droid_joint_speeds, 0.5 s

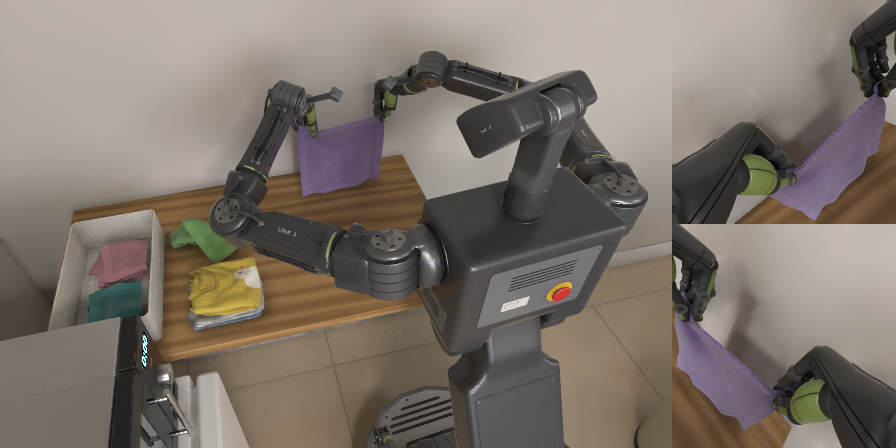R joints 91 19 -74 85 58 -71 53, 603 20 1148, 11 16 -98, 95 26 15, 0, tips 14 37 125, 21 53 126, 4 49 126, -13 47 122, -28 49 109. L joints 80 48 -58 93 70 -69 29, 601 209 1146, 12 -18 -98, -96 24 -16, 0, tips 15 -39 126, 21 -52 126, 3 -50 127, -12 -47 122, -27 -49 109. Torso joints 476. Base. Camera -444 442 1863, 68 -19 -71, -29 -95 -3

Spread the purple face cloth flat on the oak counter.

[-0.18, 0.15, -0.06, 0.40, -0.28, 0.06, 0.24, 1.00, 0.000, 0.000, 0.000, 0.000, 0.000, 0.000, 0.000, 0.000, 0.000, 0.000, 0.000, 0.000, 0.000, 0.000, 0.000, -0.26, 0.22, 0.01, 0.35, -0.12, 0.23, 0.11, 1.00, 0.000, 0.000, 0.000, 0.000, 0.000, 0.000, 0.000, 0.000, 0.000, 0.000, 0.000, 0.000, 0.000, 0.000, 0.000, 0.000, 0.000, 0.000, 0.000]
